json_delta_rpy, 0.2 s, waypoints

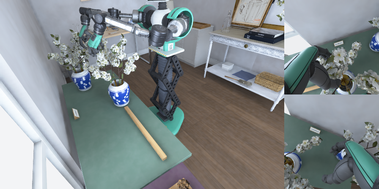R 563 -173 1254, -31 18 -93, 91 -21 -35, 68, tips 15 5 125, 24 88 126, 6 88 125, -10 40 66, -21 39 59. L 567 40 1260, -27 -38 -89, -95 -7 32, 53, tips 15 -9 124, 24 -76 125, 6 -77 125, -10 -40 66, -21 -39 60. Base. Camera 786 1019 1591, -37 -71 -60, -85 52 -9

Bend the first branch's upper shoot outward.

{"right": {"position": {"x": -0.5, "y": 0.9, "z": 1.0}, "rotation": {"roll": -0.1, "pitch": -0.3, "yaw": -0.1}, "thumb": {"thumb_x": 0.1, "thumb_y": 0.0, "thumb_z": 0.0}, "index": {"index_x": 0.0, "index_y": 0.2, "index_z": 0.0}, "middle": {"middle_x": -0.1, "middle_y": -0.4, "middle_z": 0.0}, "ring": {"ring_x": -0.1, "ring_y": 0.3, "ring_z": -0.2}, "little": {"little_x": 0.3, "little_y": 0.0, "little_z": 0.0}}, "left": {"position": {"x": 0.5, "y": -0.5, "z": 0.7}, "rotation": {"roll": 0.0, "pitch": 0.0, "yaw": 0.2}, "grip": 0.53, "thumb": {"thumb_x": 0.1, "thumb_y": -0.2, "thumb_z": 0.0}, "index": {"index_x": 0.0, "index_y": 1.0, "index_z": 0.0}, "middle": {"middle_x": 0.0, "middle_y": -1.3, "middle_z": -0.1}, "ring": {"ring_x": 0.0, "ring_y": 0.0, "ring_z": -0.2}, "little": {"little_x": -0.7, "little_y": 0.0, "little_z": 0.2}}, "base": {"forward": -0.1, "left": -0.3, "turn_left": 0.0}}
